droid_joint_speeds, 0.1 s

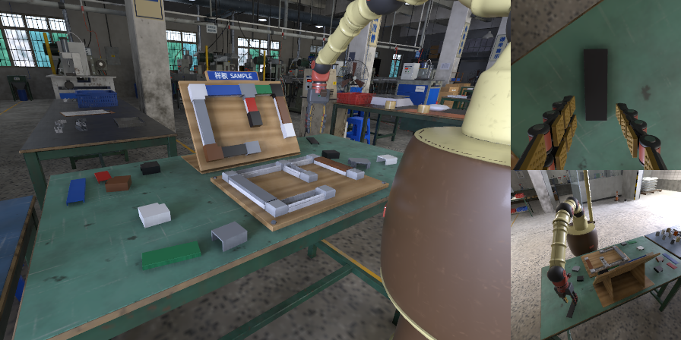R joints 38 59 17 45 0 60 8, 663 -487 70, -1 1 -100, -71 -70 0, 52. Torso joints 287. Base. Camera 98 597 307, 61 -71 -36, -75 -66 2

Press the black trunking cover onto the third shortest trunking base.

[0.02, 0.17, -0.10, -0.19, 0.02, 0.09, 0.00, 0.60, 0.000, 0.000, 0.000, 0.00]
